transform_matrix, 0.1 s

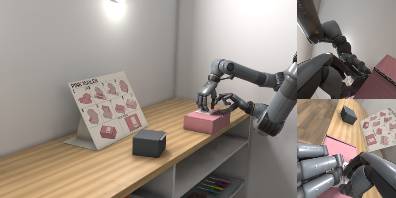R 570 -42 939, -7 -16 -98, 43 88 -18, 23, tips 16 26 124, 25 64 124, 6 66 125, -14 67 121. L 514 -26 958, 76 52 -38, -46 2 -89, 28, tips 18 -23 124, 25 -67 124, 6 -67 125, -13 -41 66. Base. Camera -142 1747 1406, 50 -84 -22, -85 -52 2
right matrix: -0.899 0.433 -0.067 0.570 0.438 0.884 -0.165 -0.042 -0.012 -0.178 -0.984 0.939; gripper: 0.023; thumb: 0.016 0.026 0.124; index: 0.025 0.064 0.124; middle: 0.006 0.066 0.125; ring: -0.014 0.067 0.121
left matrix: 0.453 -0.459 0.764 0.514 -0.856 0.016 0.517 -0.026 -0.250 -0.889 -0.385 0.958; gripper: 0.028; thumb: 0.018 -0.023 0.124; index: 0.025 -0.067 0.124; middle: 0.006 -0.067 0.125; ring: -0.013 -0.041 0.066
base: 0.000 0.000 0.000

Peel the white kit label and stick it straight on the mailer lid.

right matrix: -0.899 0.432 -0.072 0.569 0.438 0.883 -0.172 -0.044 -0.010 -0.186 -0.983 0.932; gripper: 0.024; thumb: 0.017 0.026 0.124; index: 0.025 0.068 0.124; middle: 0.006 0.068 0.125
left matrix: 0.453 -0.459 0.764 0.514 -0.856 0.017 0.517 -0.026 -0.250 -0.888 -0.385 0.958; gripper: 0.027; thumb: 0.017 -0.023 0.124; middle: 0.006 -0.067 0.124
